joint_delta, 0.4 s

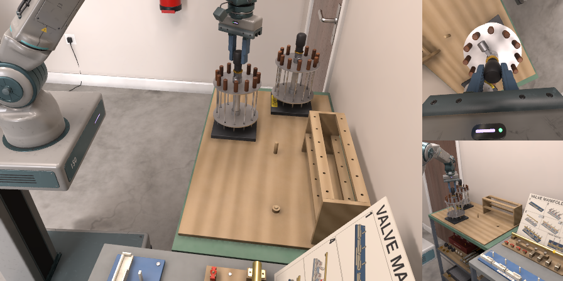R joints -7 34 23 82 -14 66 155, 588 215 255, 0 0 -100, -84 55 0, 29. Torso joints 542. Camera 553 -733 691, -4 79 -61, 100 5 0

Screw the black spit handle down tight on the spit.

R513503521499487504480510 T499
